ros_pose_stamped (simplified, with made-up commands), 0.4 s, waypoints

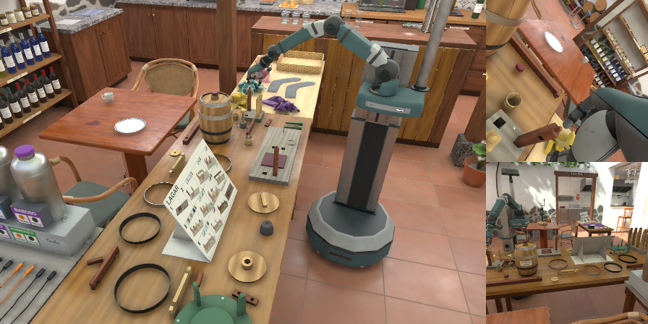R 24 -716 215, -17 -3 -98, 17 -99 -1, 25, tips 15 19 124, 15 74 126, 7 43 74. Base. Camera 1879 68 1049, -74 -34 -57, -42 91 0
pose: {position: {x: 0.0235, y: -0.7157, z: 0.2150}, orientation: {x: 0.992, y: 0.086, z: -0.088, w: 0.005}}
gripper: {position: 0.0247}
thumb: {thumb_x: 0.0153, thumb_y: 0.0192, thumb_z: 0.1242}
index: {index_x: 0.0154, index_y: 0.0743, index_z: 0.1255}
middle: {middle_x: 0.0065, middle_y: 0.0434, middle_z: 0.0741}
base: {forward: 0.0000, left: 0.0000, turn_left: 0.000}

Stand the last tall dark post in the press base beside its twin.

pose: {position: {x: 0.0202, y: -0.7483, z: 0.2152}, orientation: {x: 0.992, y: 0.087, z: -0.087, w: 0.008}}
gripper: {position: 0.0248}
thumb: {thumb_x: 0.0154, thumb_y: 0.0194, thumb_z: 0.1243}
middle: {middle_x: 0.0065, middle_y: 0.0434, middle_z: 0.0742}
base: {forward: 0.0000, left: 0.0000, turn_left: -0.002}
